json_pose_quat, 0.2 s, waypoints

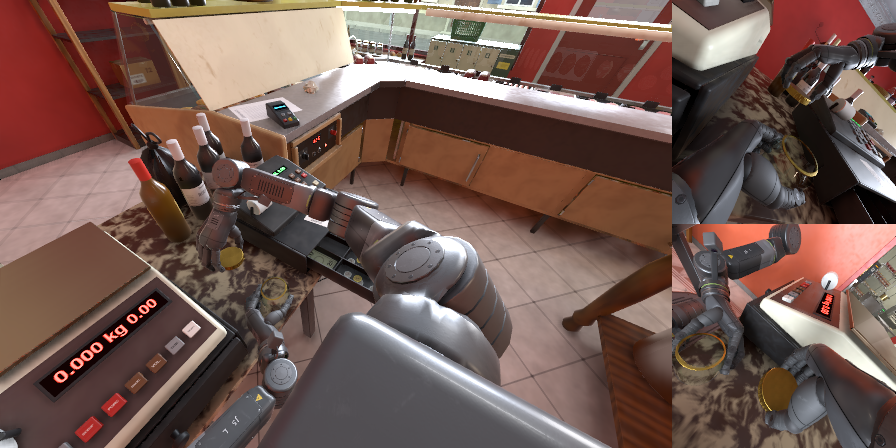R 485 -275 136, 1 0 -100, -12 99 0, 60, tips 15 8 125, 21 83 125, 4 82 125, -12 75 121, -27 82 109. L 352 -285 51, 26 -93 -24, -96 -27 -1, 74, tips 16 -3 125, 21 -95 127, 4 -89 125, -12 -91 122, -28 -92 108. Camera 58 -73 673, 34 -62 -71, -86 -52 4
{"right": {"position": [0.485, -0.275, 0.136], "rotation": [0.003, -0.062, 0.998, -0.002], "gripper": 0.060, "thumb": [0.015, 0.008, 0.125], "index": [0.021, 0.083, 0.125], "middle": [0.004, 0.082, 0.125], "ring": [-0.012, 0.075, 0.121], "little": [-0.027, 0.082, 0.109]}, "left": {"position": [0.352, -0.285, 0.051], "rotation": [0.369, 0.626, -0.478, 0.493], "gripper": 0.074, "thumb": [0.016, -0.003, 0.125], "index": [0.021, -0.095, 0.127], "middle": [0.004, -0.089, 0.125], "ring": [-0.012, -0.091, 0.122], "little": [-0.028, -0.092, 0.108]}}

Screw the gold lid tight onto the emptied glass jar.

{"right": {"position": [0.468, -0.277, 0.143], "rotation": [-0.001, -0.181, 0.983, -0.003], "gripper": 0.045, "thumb": [0.018, 0.046, 0.117], "index": [0.020, 0.059, 0.121], "middle": [0.005, 0.067, 0.122], "ring": [-0.012, 0.074, 0.121], "little": [-0.027, 0.081, 0.109]}, "left": {"position": [0.353, -0.284, 0.049], "rotation": [0.369, 0.628, -0.478, 0.492], "gripper": 0.059, "thumb": [0.017, -0.042, 0.119], "index": [0.020, -0.081, 0.129], "middle": [0.004, -0.076, 0.124], "little": [-0.028, -0.093, 0.108]}}
